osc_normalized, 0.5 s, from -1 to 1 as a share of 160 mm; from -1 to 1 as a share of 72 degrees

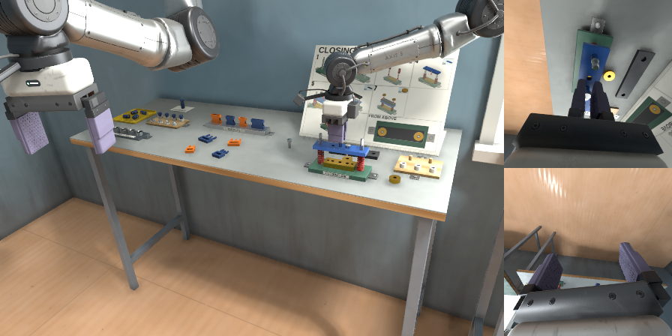R 547 -257 1118, 0 0 -100, 0 -100 0, 94. L 45 121 902, 2 -1 -100, -94 35 -2, 12. Base. Camera 968 80 1304, -87 -18 -47, -16 98 -8

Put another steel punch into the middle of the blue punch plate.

[0.000, 0.000, 0.000, 0.000, 0.000, 0.000, -1.00, -0.003, 0.001, -0.078, 0.003, -0.006, 0.000, 0.47, 0.000, 0.000, 0.000]
